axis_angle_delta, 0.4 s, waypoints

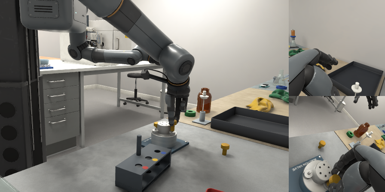R 466 -216 98, 0 -1 -100, 30 96 -1, 17, tips 17 30 123, 25 63 125, 6 64 125, -14 43 56. L 541 152 216, 43 -64 -64, -90 -29 -32, 96, tips 17 13 122, 29 -106 123, 6 -107 125, -18 -107 121. Base. Camera 341 -972 337, 4 98 -21, 100 -3 4

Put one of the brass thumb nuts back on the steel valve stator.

right position: 0.0 0.2 -0.1; rotation: 0.01 -0.02 -1.00 28.7; gripper: 0.3; thumb: 0.0 0.5 -0.1; index: 0.0 -0.4 -0.1; middle: 0.0 -0.4 -0.1; ring: 0.0 -0.1 0.2
left position: 0.0 0.0 0.0
base: 0.0 0.0 0.0
